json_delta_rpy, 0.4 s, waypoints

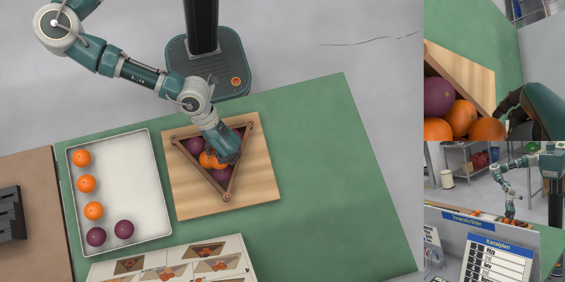R 613 -116 98, 33 -26 -90, 63 78 0, 33, tips 15 14 124, 15 80 125, 7 45 63, -10 43 56, -22 42 51. Base. Camera 813 -194 1100, -24 6 -97, 25 97 0

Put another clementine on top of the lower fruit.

{"arm": {"position": {"x": -2.5, "y": -9.7, "z": 25.0}, "grip": 0.42, "thumb": {"thumb_x": 0.0, "thumb_y": -5.0, "thumb_z": 0.0}, "index": {"index_x": 0.0, "index_y": 4.0, "index_z": 0.0}, "middle": {"middle_x": 0.0, "middle_y": -1.0, "middle_z": 6.0}, "ring": {"ring_x": 0.0, "ring_y": -1.4, "ring_z": 5.5}, "little": {"little_x": -0.1, "little_y": -1.3, "little_z": 3.2}}}
